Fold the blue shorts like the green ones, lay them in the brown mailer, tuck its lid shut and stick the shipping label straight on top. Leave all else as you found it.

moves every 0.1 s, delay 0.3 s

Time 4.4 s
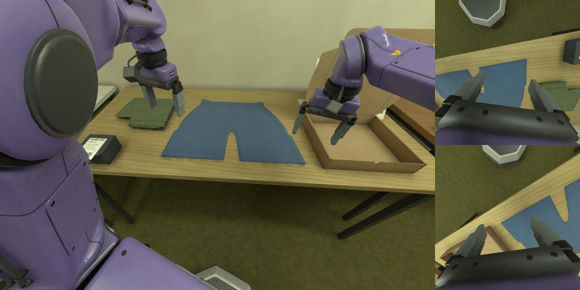C546 R570579337500600500409500542094e590528256 L461568355500600500409500542094e469505272 E525546

hold
E490503
E466509
E432518
E399527
E378532
E374533
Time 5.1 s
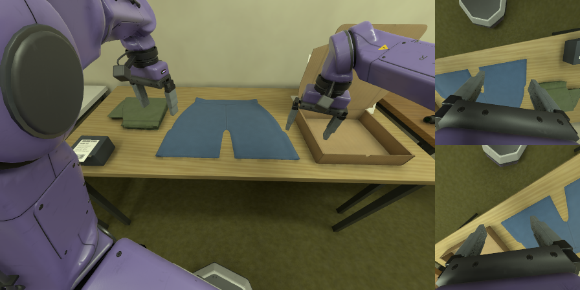C549 R552578348500600500404500527094e585527271 L441567348500600500404500527094e462504267 E516549

E388529
E418522
hold
hold
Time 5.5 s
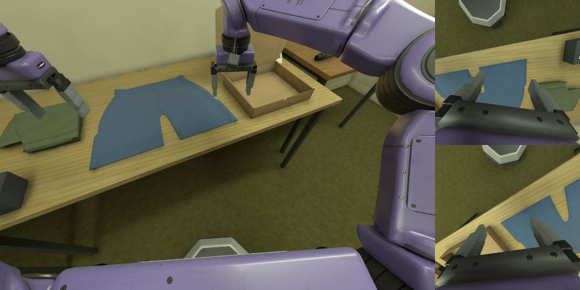C556 R489576361500600500403500477094e555524309 L392565307500600500403500477094e450502246 E486556

hold
hold
hold
hold
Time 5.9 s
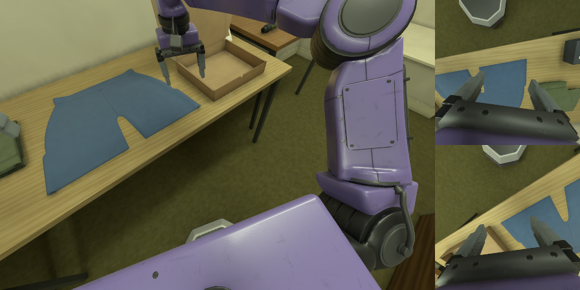C558 R474575359500600500406500466094e546524315 L385564295500600500406500466094e449501241 E480558

hold
E507498
E530494
E562488
E591483
E605481
E597482
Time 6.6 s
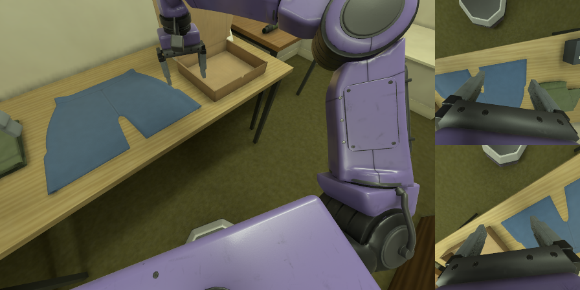C558 R482575360500600500404500472094e551524312 L389565301500600500404500471094e449502244 E483557

E569487
hold
hold
hold
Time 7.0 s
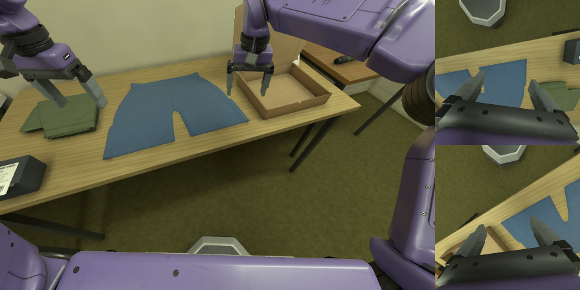C553 R538577354500600500401500515094e580526281 L428566341500600500401500515094e459503263 E509553

hold
hold
hold
hold
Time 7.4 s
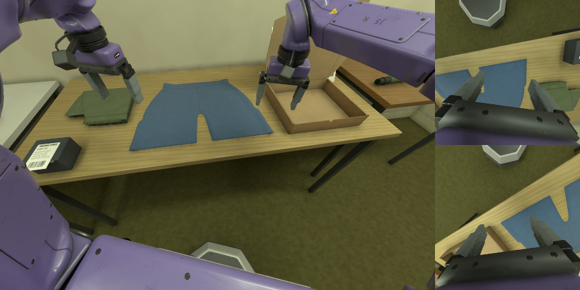C552 R544577352500600500402500521094e582526277 L434566345500600500402500521094e460503265 E512552

B505500500
B516500500
B530500500
B543500500
B554500500
B560500500
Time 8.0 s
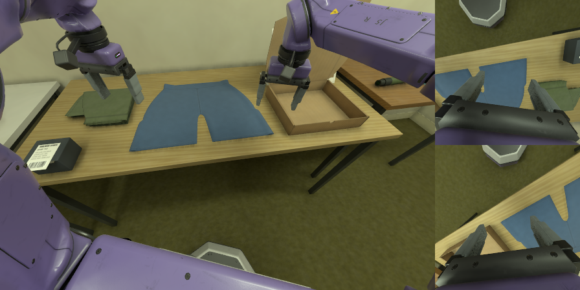C552 R545576352500600501402500521094e583526279 L434566345500600501402500521094e461503267 E512552

B562500500
B560500500
B555500500
B545500500
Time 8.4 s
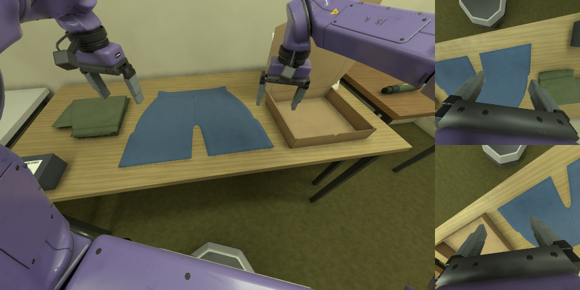C552 R544577352500600500402500521094e582526277 L434566345500600500402500521094e460503265 E512552

B533500500
B519500500
B507500502
B502500510
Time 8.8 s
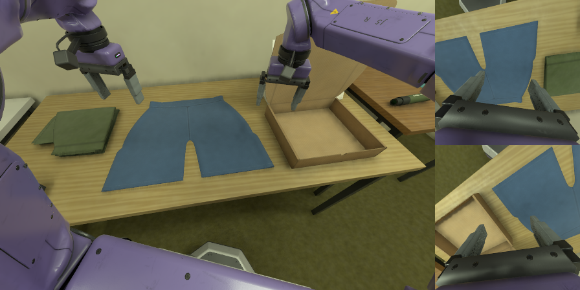C552 R544578352500600500402500521094e582526277 L434566344500600500402500521094e460503265 E512552

B504500523
R499500501 L499500500 B507500537
R498502504 L498502503 B510500548
B512501558
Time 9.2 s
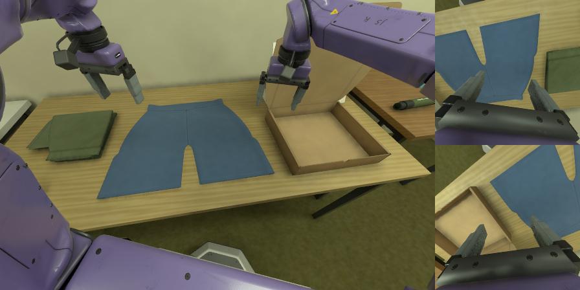C552 R544577352500600500402500521094e581526279 L434566345500600500402500521094e460503266 E512552

B514501567
B515501573
L499500499 B516501576
R499500500 B517501578
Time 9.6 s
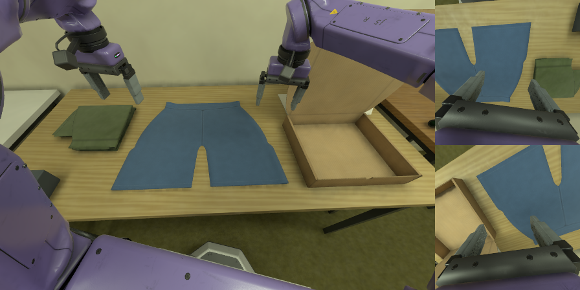C552 R544577352500600500402500521094e580526280 L434566344500600500402500521094e459503265 E512552

B517501578
B516501575
B515501571
B513501563
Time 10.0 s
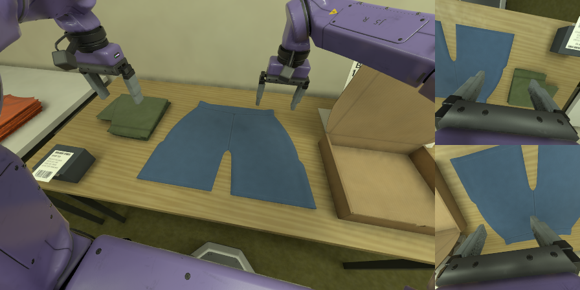C552 R544577352500600500402500521094e580526280 L434566344500600500402500521094e459503265 E512552

B511501554
B509500543
R502499499 B507500532
L501499500 B504500520
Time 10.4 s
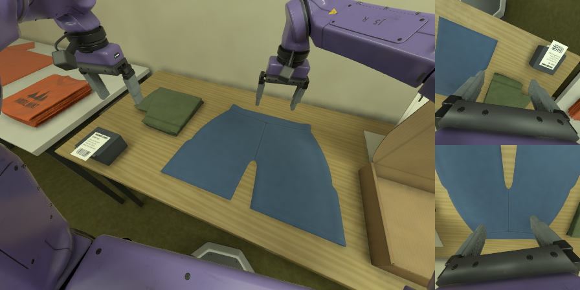C552 R544577352500600500402500521094e581526279 L434566344500600500402500521094e460503265 E512552

R502500499 L502499500
R502500499
hold
L501500500
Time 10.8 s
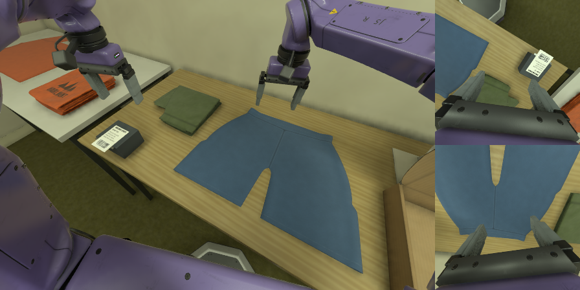C552 R544577352500600500402500521094e582526277 L434566344500600500402500521094e460503265 E512552

hold
hold
hold
hold
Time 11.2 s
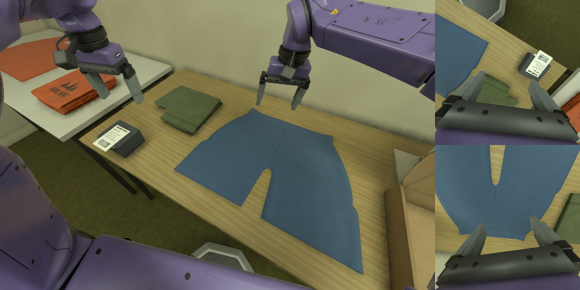C552 R544577352500600500402500521094e582526277 L434566345500600500402500521094e460503265 E512552

R492503499502499500462 L500502505501499500462
R483507498504498499500 L499505511502498500500
R470513496506496499500 L497510520504497499500
R462516495508495499500 L496512525505496499500
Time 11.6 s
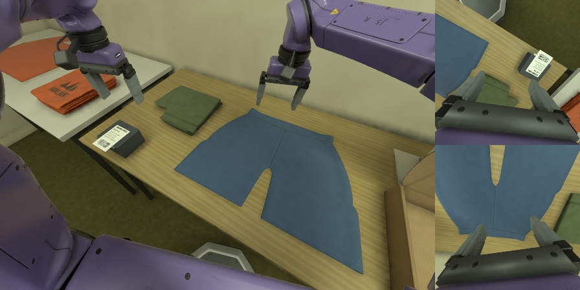C552 R543578352500600501402500520070e582526277 L434567346500600501402500520061e460503266 E512552

R457519493509494499500 L496514528506496499500
R456520493509494499500 L496515529506496499500
R456521492509493499500 L497515528506495499500
R457521492509493499500 L496516528506495499500
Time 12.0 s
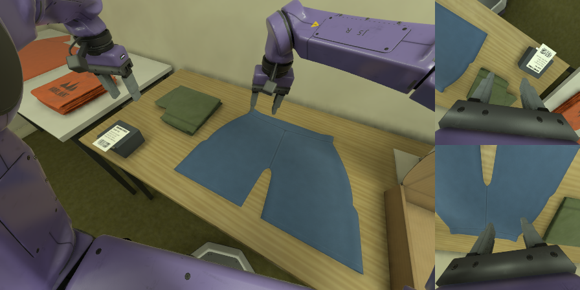C552 R531583350502599510401500515056e581526277 L433570353501600506401500516056e459504271 E512552

R457522491509493500500 L496516528506495500500
R458522491508493500500 L496517528506495500500e501509520
R458523491508493500500 L497517528506495500500e501510520
R459524491508493500500 L497517527506495500500e500510519
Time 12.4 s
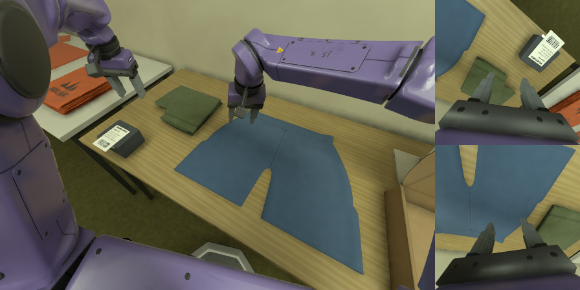C552 R515591347502598522400500506056e576526279 L432576364501599513401500510056e457507279 E512552

R458524490508493501500 L497517527506495500500e499510518
R459524489508493501500 L496517526506495500500e499511518
R459524488508492501500 L496518526506495500500e498511518
R459524488507492501500 L496518526506495500500e498512518
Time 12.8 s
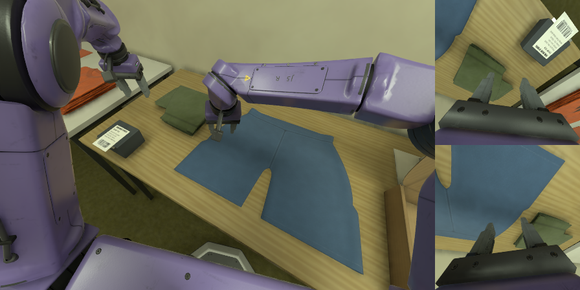C552 R498601343499595532400500496056e569528282 L431584375500598520400500503056e457511286 E512552

R458523487507491501500e472505503 L497518525506495500500e499512517
R458522487507491502500 L497517524506495500500e500512516
R459523486508491502500 L497518524506495500500e500513516
R462525486507491502500 L497518523506495500500
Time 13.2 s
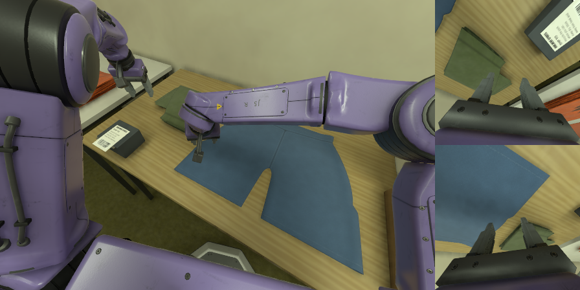C552 R482610339494591541401500486056e559530284 L429590385499596527400500496056e457515293 E512552

R469532488506492501500 L497521523505496500500
R477536491504494501500 L496521521503497500500
R488535494e487519508 L497518516
R496528497e496520510 L498512510501499500500
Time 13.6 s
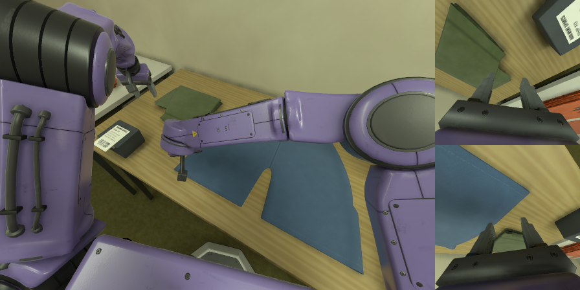C552 R469620334488587548403500475056e548534285 L428598394497594533400500490056e456520299 E512552

R500516499e501514508
R501507499e502507504 L501501501
hold
hold
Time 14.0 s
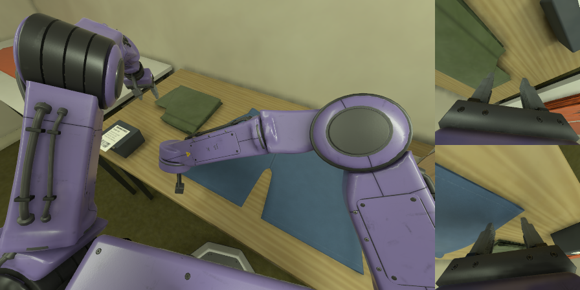C552 R467629333487587548404500474056e545540288 L427602397497594534401500489056e455524303 E512552

hold
hold
R500501500
R500502500
R500504500
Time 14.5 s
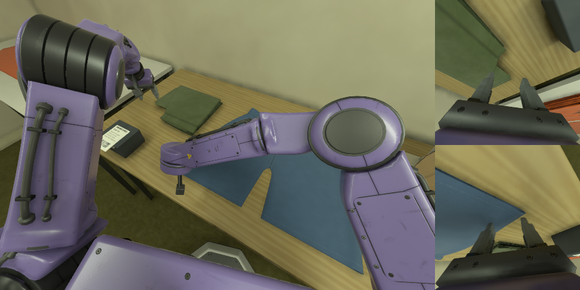C552 R467629333487587548404500474056e545541288 L427602397497594534401500489056e455524303 E512552

R500504500
R500504500
R500503500
R500504500
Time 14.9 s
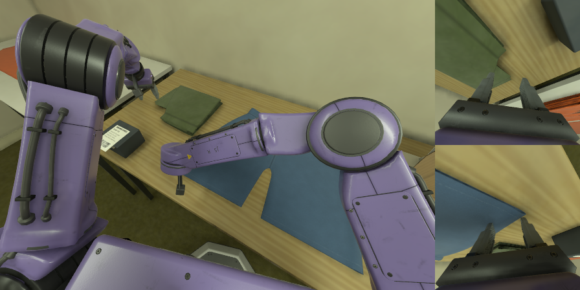C552 R467631333487587548404500474056e545541289 L427602397497594534401500489056e455524303 E512552

R500504500
R500504499
R500503500
hold
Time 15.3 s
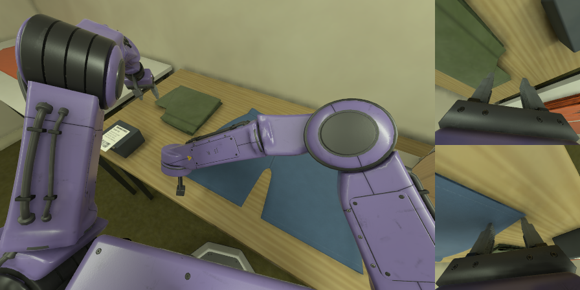C552 R467632333487587548404500474056e545542289 L427602397497594534401500489056e455524303 E512552

R500502500
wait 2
R502502500500500500496
R505503501
R508503502500500500496
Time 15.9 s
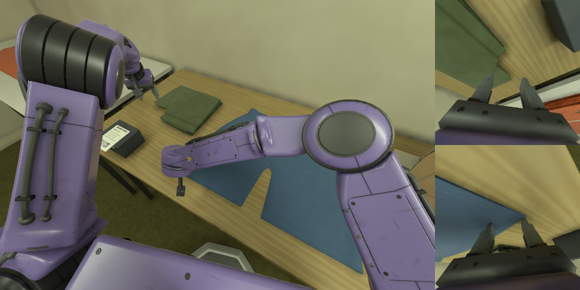C552 R467633333487587548404500474056e544542289 L427602397497594534401500489056e455524303 E512552

R510503502
R510504502499500500496
R510504502
R510504503499501500496
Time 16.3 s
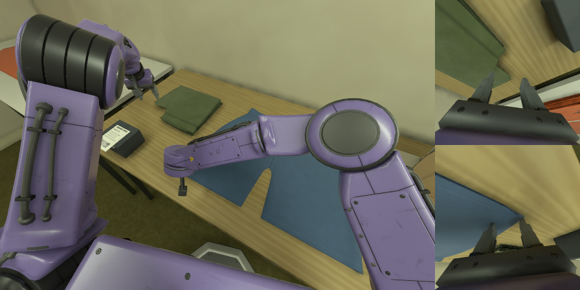C552 R469633334487586549404500473045e546542289 L427602397497594534401500489056e455524303 E512552

R510504503
R508504503500500500496
hold
R503504501500500499496
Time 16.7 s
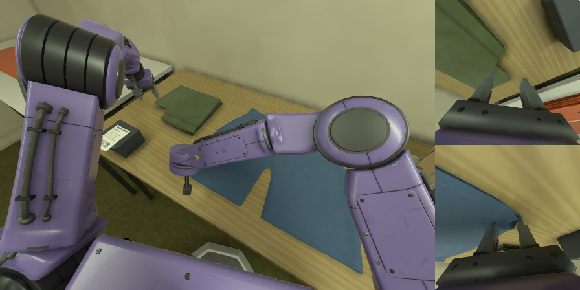C552 R472633335486586548403500474040e549541290 L427602397497594534401500489056e455524303 E512552

hold
R501504500499500500496
R501503500499500500500
R501503500499500500496
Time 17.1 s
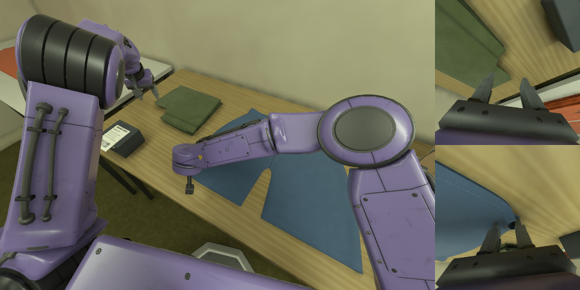C552 R473633335487586549404500473032e549541290 L427602397497594534401500489056e455524303 E512552

hold
R500504500500500500496
hold
R500503500500500500496
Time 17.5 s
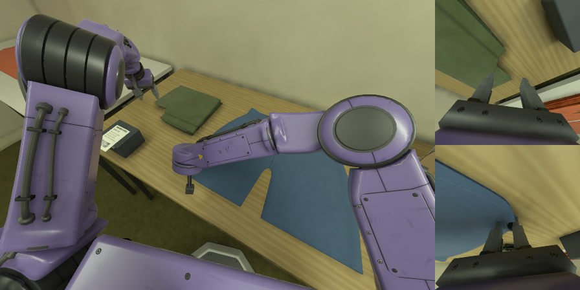C552 R473633335487586548404500473025e550541290 L427602397497594534401500489056e455524303 E512552

hold
R500504500499500500492
R500504500499500500492
R500504500499500500495
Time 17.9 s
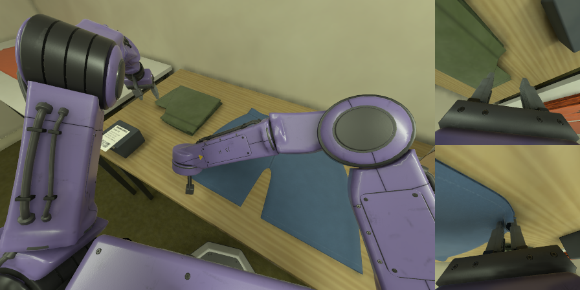C552 R473633335486586549404500473008e550541290 L427602397497594534401500489056e455524303 E512552

hold
hold
hold
R502495500
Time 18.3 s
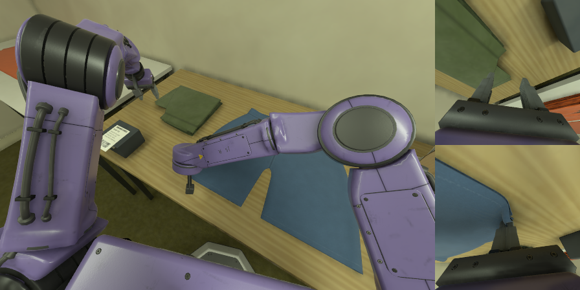C552 R473633335486586548404500473004e550541290 L427602397497594534401500489056e455524303 E512552

R505489499498500499500
R509479497497501499500
R515472494497501499500
R521470492497502499500
R526472491497502499500
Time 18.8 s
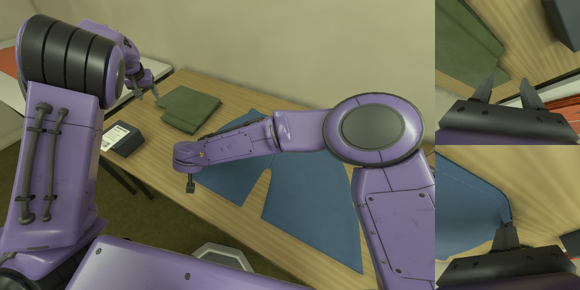C552 R475629334487587547404500474004e552539288 L427602397497594534401500489056e455524303 E512552

R530477490498504499500
R532480489498505499500
R534483488499506499500
R535486487498506499500
